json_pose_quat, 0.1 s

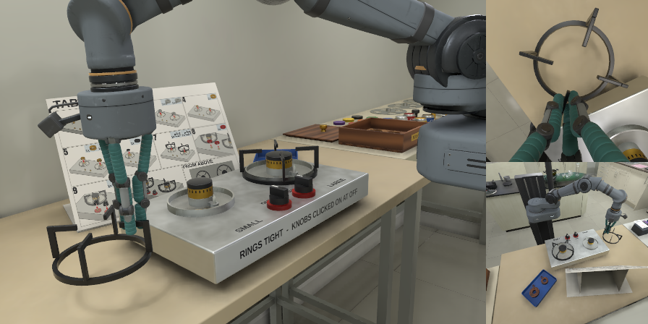R 431 521 109, 0 0 -100, 97 25 0, 10. Camera -94 811 356, 68 -69 -27, -72 -69 -5
{"arm": {"position": [0.431, 0.521, 0.109], "rotation": [0.002, -0.613, -0.790, 0.000], "gripper": 0.010}}

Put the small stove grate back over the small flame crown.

{"arm": {"position": [0.433, 0.495, 0.156], "rotation": [0.002, -0.611, -0.792, 0.001], "gripper": 0.000}}
